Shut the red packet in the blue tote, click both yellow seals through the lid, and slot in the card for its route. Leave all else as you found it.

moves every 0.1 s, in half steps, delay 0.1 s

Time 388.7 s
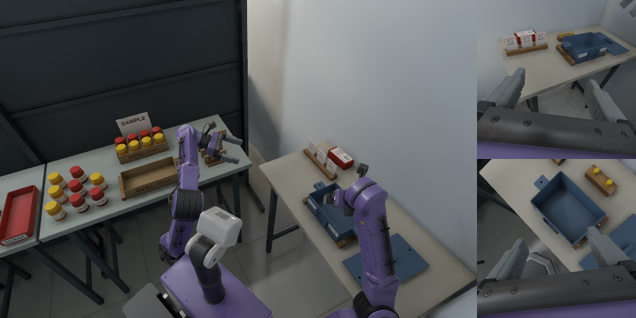C544 R578675370509585552599500483094e586698298 L496682441593534491487508401094e456662363

hold
R500498500 L500498500
R500492500e500492500 L500492500e500492500
R500482500e500482500 L500482500e500482500
R500470500e500472500 L500470500e500470500
R498462499e500462500 L500462500e500460500
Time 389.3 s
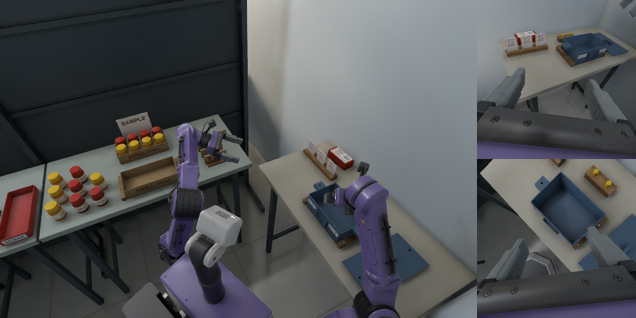C544 R579672371509585552599500483094e586695298 L496679441593534491487508401094e456659363

R498452499e500452500 L500452500e500454500
R500444500e497444501 L500444500e498448499
R500438500e496440499 L498438499e496446499
R500440500e496440499 L498440499e496446499
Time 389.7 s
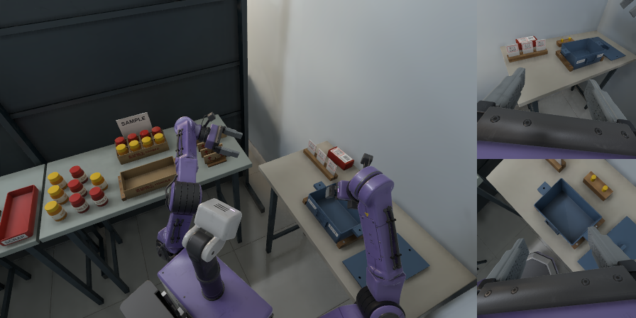C544 R579663371509585551599500483094e586686298 L497670441593534491487508401094e456651363

R498444499e498446499 L500444500e498448499
R500448500e500450500 L500448500e500450500
R500450500e500450500 L500450500e500450500
R500452500e502452501 L500452500e500450500
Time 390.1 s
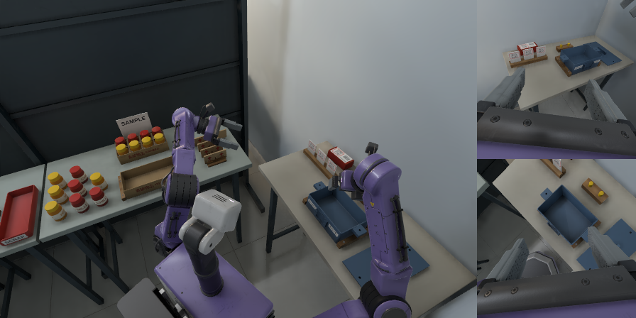C544 R578654370509585552599500483094e585679298 L496661441593534491487508401094e456644363

R500450500e500450500 L500450500e500450500
R500450500e500452500 L500450500e500450500
R500452500e500452500 L500452500e500450500
R500450500e500450500 L500450500e500450500
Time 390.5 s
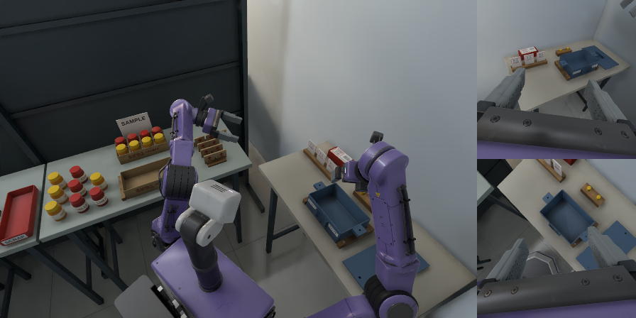C544 R578644370509585552599500483094e585668298 L496651441593534491487508401094e456633363

R500450500e500450500 L500450500e500450500
R500450500e500450500 L500450500e500450500
R500448500e500450500 L498448499e500450500
R500450500e500450500 L500450500e500450500
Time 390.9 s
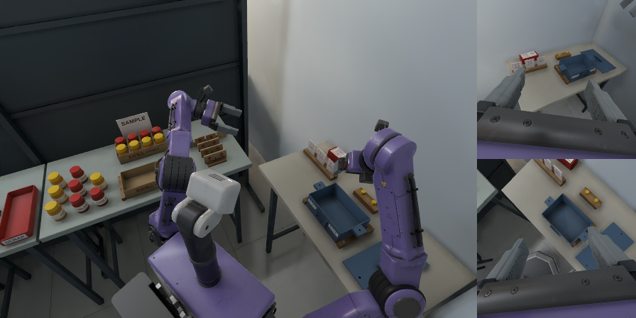C544 R578636371509585552599500483094e585659298 L496643441593534491487508401094e456624363

R500450500e500450500 L500450500e500450500
R498450499e500450500 L500450500e500450500
R500452500e502452501 L500452500e500450500
R500450500e500450500 L500450500e500450500
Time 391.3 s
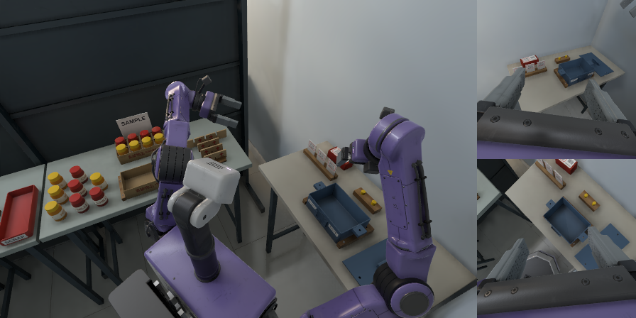C544 R579627370509585552599500483094e585650298 L496634441593534491487508401094e456615363

R500450500e500450500 L500450500e500450500
R500450500e500450500 L500450500e500450500
R500450500e500452500 L498452499e503450499
R500452500e502452501 L498452499e501450498
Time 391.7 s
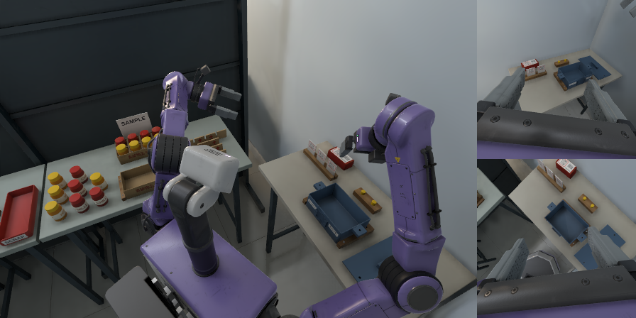C544 R579619371509585552599500483094e585644298 L496626441593534491487508401094e456609363

R500448500e500450500 L500450500e500450500
R500448500e500450500 L500448500e500450500
R498448499e500450500 L500448500e500450500
R498452499e503452499 L500452500e500450500
